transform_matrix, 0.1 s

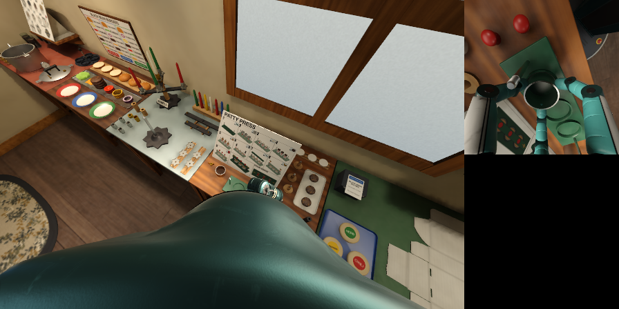R 311 -123 50, -1 0 -100, -18 98 0, 53, tips 0 -35 152, 30 17 152, -30 17 153. Base. Camera 97 11 838, 50 9 -86, 17 -99 0
matrix: -0.985 -0.175 -0.005 0.311 -0.175 0.985 0.000 -0.123 0.005 0.001 -1.000 0.050; gripper: 0.053; thumb: 0.000 -0.035 0.152; index: 0.030 0.017 0.152; middle: -0.030 0.017 0.153
base: 0.000 0.000 0.000

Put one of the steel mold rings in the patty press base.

gripper: 0.058; thumb: 0.000 -0.038 0.152; index: 0.033 0.019 0.153; middle: -0.033 0.019 0.153
